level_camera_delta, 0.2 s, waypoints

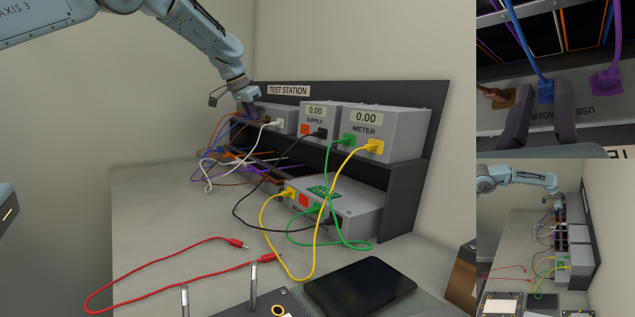R 39 88 779, 39 90 17, -44 2 90, 24. Base. Camera 275, 1 28 96, 100 -2 0

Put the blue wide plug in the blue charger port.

R499499500500500500500 B500500500
